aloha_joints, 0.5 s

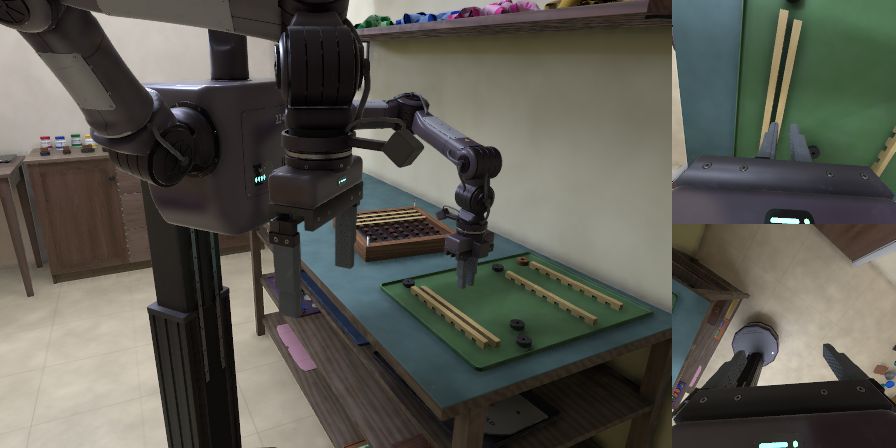R joints -12 137 20 106 -76 44 125, 433 -358 390, 0 0 -100, 0 -100 0, 110. L joints 89 54 -104 96 -75 -2 -82, 479 286 106, 0 0 -100, 55 84 0, 16. Torso joints 829. Base. Camera 642 -752 608, -41 85 -34, 90 44 0
[1.555, 0.949, -1.822, 1.682, -1.309, -0.042, -1.424, 0.15, -0.216, 2.390, 0.345, 1.843, -1.331, 0.766, 2.180, 1.00, 0.829, 0.000, 0.000, 0.000]

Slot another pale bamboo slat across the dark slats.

[1.510, 0.768, -1.876, 1.510, -1.215, -0.030, -1.513, 0.15, -0.210, 2.388, 0.344, 1.846, -1.334, 0.768, 2.179, 1.00, 0.828, 0.000, 0.000, 0.000]
